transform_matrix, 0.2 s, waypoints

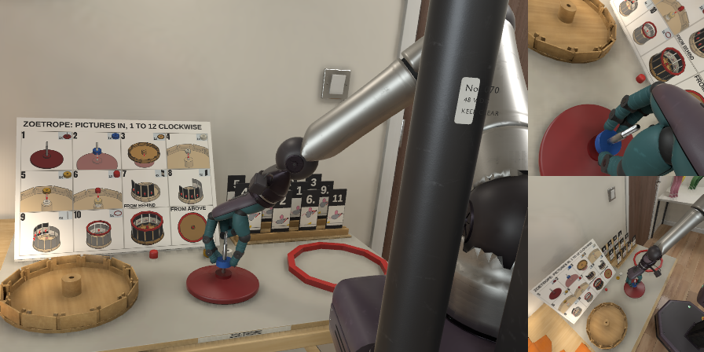R 420 318 72, -9 4 -99, 44 90 0, 21, tips 15 27 124, 24 64 125, 6 62 125, -10 43 56, -22 41 51. Base. Camera -407 314 460, 96 -7 -26, -5 -100 8
matrix: -0.895 0.435 -0.095 0.420 0.433 0.900 0.044 0.318 0.104 -0.001 -0.995 0.072; gripper: 0.021; thumb: 0.015 0.027 0.124; index: 0.024 0.064 0.125; middle: 0.006 0.062 0.125; ring: -0.010 0.043 0.056; little: -0.022 0.041 0.051
base: 0.000 0.000 0.000

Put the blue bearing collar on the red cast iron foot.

matrix: -0.896 0.436 -0.083 0.421 0.433 0.900 0.043 0.318 0.094 0.002 -0.996 0.057; gripper: 0.006; thumb: 0.016 0.039 0.121; index: 0.023 0.056 0.123; middle: 0.006 0.058 0.124
